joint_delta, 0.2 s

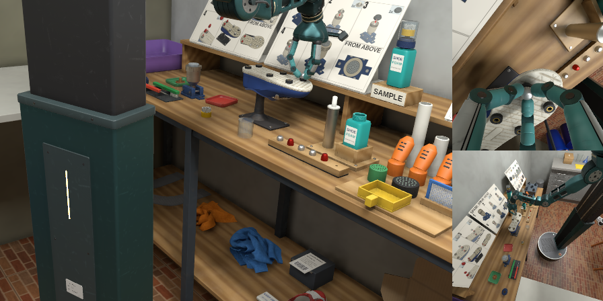R joints 16 37 65 6 -71 169, 597 -143 179, -13 1 -99, -99 9 13, 13, tips 0 -15 152, 12 7 152, -13 7 152. Torso joints 830. Base. Camera -748 -641 504, 81 45 -38, 50 -86 6

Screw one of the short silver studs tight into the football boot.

R500503497500498502488t500507496i490493493m508496496 B500500500
